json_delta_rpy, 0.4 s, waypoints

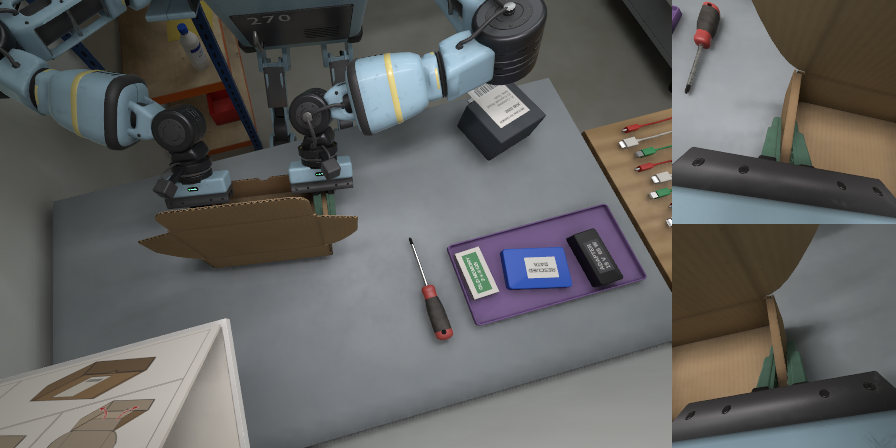R 578 -188 52, 69 1 -73, 2 -100 1, 9. L 572 37 52, 69 1 -72, 2 -100 0, 9. Base. Camera 801 62 703, -32 -1 -95, 8 100 -4

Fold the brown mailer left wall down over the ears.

{"right": {"position": {"x": 23.7, "y": 68.3, "z": -2.0}, "rotation": {"roll": 0.4, "pitch": 0.1, "yaw": 1.7}, "grip": 0.06}, "left": {"position": {"x": 29.2, "y": 61.8, "z": -4.0}, "rotation": {"roll": -0.5, "pitch": -0.4, "yaw": -1.3}, "grip": 0.06}, "base": {"forward": 0.1, "left": 0.0, "turn_left": 0.0}}
